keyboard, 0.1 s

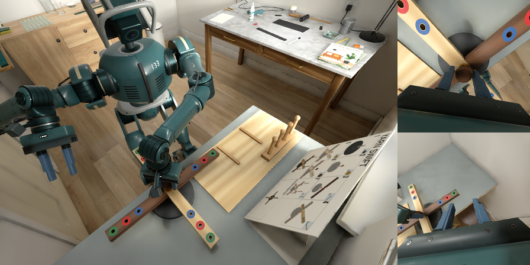R -393 462 258, 22 72 -66, -95 1 -31, 43. L -135 617 292, 0 100 0, -98 0 22, 42. Base. Camera 716, -4 77 64, 100 5 0

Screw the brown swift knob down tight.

L> z8
